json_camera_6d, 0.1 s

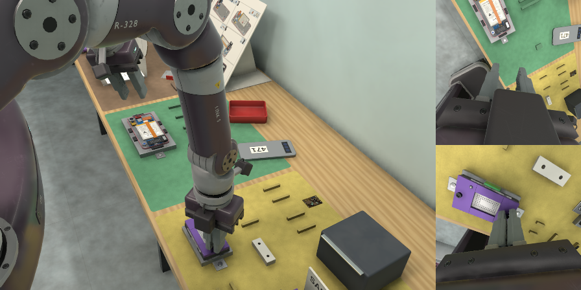R -5 187 799, 1 79 61, 88 28 -38, 6. L -185 -117 909, 22 62 75, 97 -4 -26, 33. Base. Camera 674, 0 -80 -60
{"right": {"position": [-0.005, 0.187, 0.799], "rotation": [0.470, -0.547, 0.693, 0.883, 0.279, -0.378], "gripper": 0.006}, "left": {"position": [-0.185, -0.117, 0.909], "rotation": [0.134, -0.782, 0.608, 0.966, -0.035, -0.258], "gripper": 0.033}, "base": [0.000, 0.000, 0.000]}

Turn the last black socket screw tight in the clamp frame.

{"right": {"position": [-0.005, 0.187, 0.798], "rotation": [0.365, -0.575, 0.732, 0.931, 0.217, -0.294], "gripper": 0.000}, "left": {"position": [-0.185, -0.117, 0.909], "rotation": [0.134, -0.782, 0.608, 0.966, -0.035, -0.258], "gripper": 0.033}, "base": [0.000, 0.000, 0.000]}
